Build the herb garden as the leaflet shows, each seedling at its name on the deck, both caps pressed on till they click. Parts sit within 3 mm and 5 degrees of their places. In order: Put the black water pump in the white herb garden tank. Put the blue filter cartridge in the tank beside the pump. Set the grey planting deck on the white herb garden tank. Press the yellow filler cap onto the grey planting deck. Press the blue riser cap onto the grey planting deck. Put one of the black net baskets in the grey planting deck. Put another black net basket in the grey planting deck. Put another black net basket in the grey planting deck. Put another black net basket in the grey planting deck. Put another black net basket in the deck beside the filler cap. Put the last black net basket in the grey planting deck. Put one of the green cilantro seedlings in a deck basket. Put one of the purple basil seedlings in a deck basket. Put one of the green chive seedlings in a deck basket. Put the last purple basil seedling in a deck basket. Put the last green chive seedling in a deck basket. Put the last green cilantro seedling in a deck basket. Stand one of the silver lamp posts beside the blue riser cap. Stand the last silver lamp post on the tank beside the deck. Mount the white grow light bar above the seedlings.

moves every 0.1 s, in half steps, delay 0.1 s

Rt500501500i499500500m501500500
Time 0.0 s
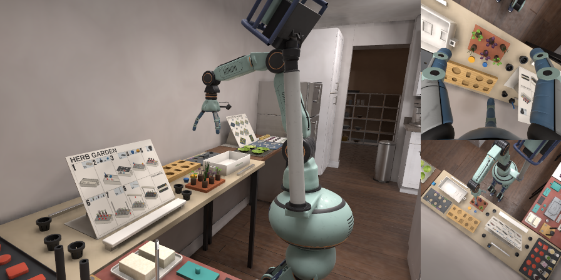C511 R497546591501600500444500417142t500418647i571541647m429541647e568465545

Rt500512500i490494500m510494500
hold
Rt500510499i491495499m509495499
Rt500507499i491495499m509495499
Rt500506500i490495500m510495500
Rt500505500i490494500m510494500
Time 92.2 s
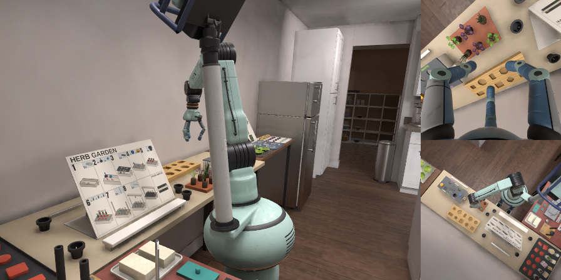C511 R473557590500600502400500505060t500462647i533519647m467519646e503465516

R450466390498498502500
R450468392
R448470392496498500500
R450478394496498500500
R457496410
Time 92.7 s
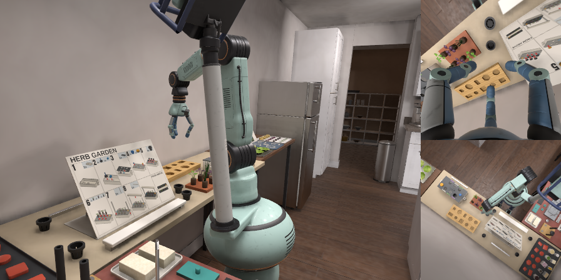C511 R459549560501600502400501503060t500462647i533519647m467519646e512461497

R467510433496498502500
R481510462
R493504489
hold
hold
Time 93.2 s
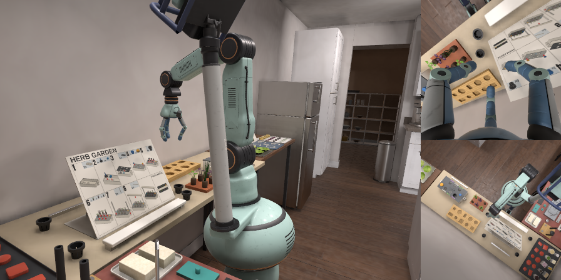C511 R454550548500600501400500502060t500462647i533519647m467519646e517461495

hold
B502496499
B504491497
B505490497
hold
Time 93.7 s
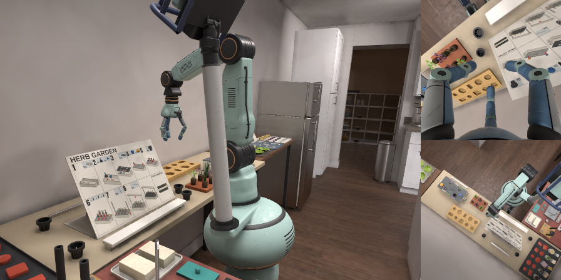C511 R454550551500600500400500503060t500462647i533519647m467519646e517461497

hold
hold
hold
R500500502
hold
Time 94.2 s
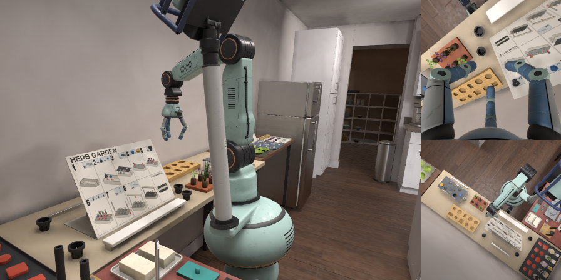C511 R454550552500600500400500503060t500462647i533519647m467519646e517461498

hold
hold
hold
R487480485
R473462466
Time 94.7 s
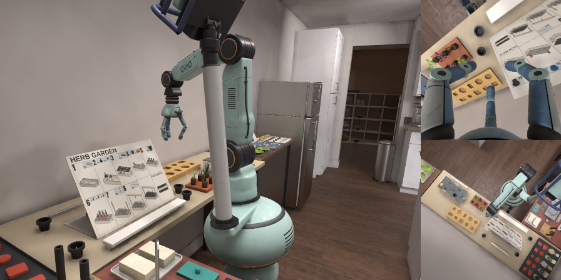C511 R454550552500600500400500503060t500462647i533519647m467519646e517461498

R454464440
R436474421500498500500
R425484408498498500500
R419494403
R421502404
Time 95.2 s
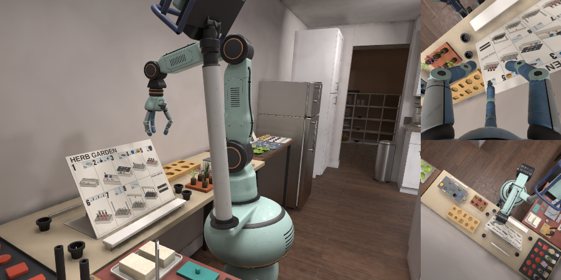C511 R438542532500600501400500502060t500462647i533519647m467519646e518461501

R421504402498498502500
R419504402
R417506403496498502500
R417508405
R419508405498498502500
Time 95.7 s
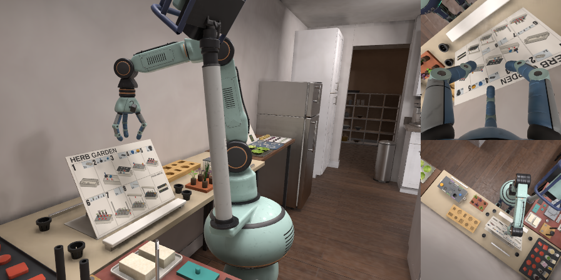C511 R416543506500600501400500501060t500462647i533519647m467519646e503463505

R419508405
R419510405
R417512405498498500500
R417516407
R419526411498498502500
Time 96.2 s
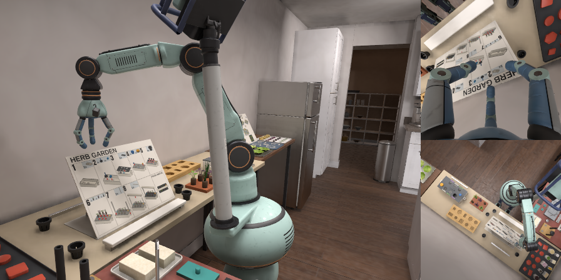C511 R394545480501600501400501499060t500462647i533519647m467519646e480470499

R418536413
R422556422498498502500
R429578430
R453588432498498502500
R478596426
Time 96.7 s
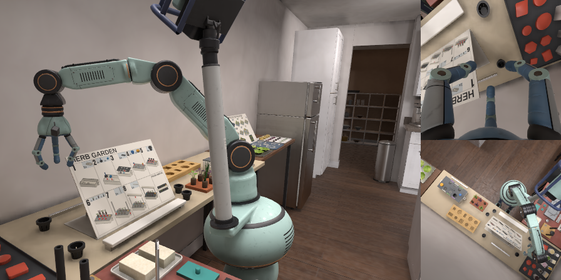C511 R374559458501600500400501498060t500462647i533519647m467519646e457487486

R514596427
R543594433500498502500
R563590441
R570588445
R573584458
